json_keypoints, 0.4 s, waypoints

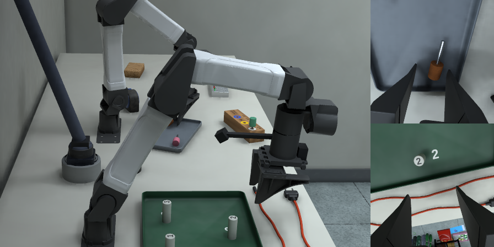R 397 -296 115, -7 3 -100, 3 100 3, 75. L 250 333 22, -6 2 -100, -87 49 6, 50. Camera 136 -1456 744, 8 92 -38, 100 -7 4
{"right": {"points": [405.0, -299.0, 234.5, 395.6, -343.1, 113.5, 398.1, -248.1, 116.0]}, "left": {"points": [257.5, 330.4, 142.0, 219.6, 349.7, 24.4, 280.6, 315.6, 20.0]}}

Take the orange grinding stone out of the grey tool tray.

{"left": {"points": [258.2, 330.5, 137.0, 226.9, 346.1, 19.0, 274.5, 319.4, 15.6]}}
